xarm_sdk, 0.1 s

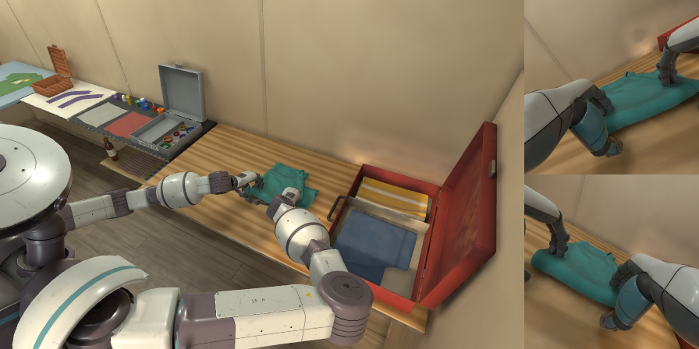R 819 -231 38, 23 12 -96, 97 -1 23, 66, tips 21 15 153, 30 101 155, 6 101 155. L 824 -56 40, 24 -13 -96, -97 0 -24, 66, tips 21 -15 153, 30 -101 154, 6 -101 154. Base. Camera 59 -595 1006, 62 40 -67, 51 -86 -4
right.set_servo_cartesian([818.8, -231.3, 37.9, 166.3, -6.8, 91.3])
right.set_gripper_position(470)
right.move_thumb(21.2, 14.8, 153.4)
right.move_index(30.0, 100.8, 154.6)
right.move_middle(5.8, 101.1, 154.6)
left.set_servo_cartesian([823.8, -56.2, 40.1, -166.1, -7.3, -91.7])
left.set_gripper_position(474)
left.move_thumb(20.9, -14.6, 153.2)
left.move_index(30.1, -101.3, 154.5)
left.move_middle(5.8, -101.4, 154.3)
base.move(0.0, 0.0, 0.0)

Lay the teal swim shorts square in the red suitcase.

right.set_servo_cartesian([820.3, -231.8, 29.7, 167.9, -6.6, 91.2])
right.set_gripper_position(473)
right.move_thumb(21.2, 14.5, 153.4)
right.move_index(30.0, 100.2, 154.6)
right.move_middle(5.8, 101.2, 154.6)
left.set_servo_cartesian([825.2, -56.7, 30.2, -167.7, -7.2, -91.5])
left.set_gripper_position(477)
left.move_thumb(21.1, -15.0, 153.2)
left.move_index(30.1, -100.8, 154.5)
left.move_middle(5.8, -101.6, 154.3)
base.move(0.0, -0.2, 0.0)
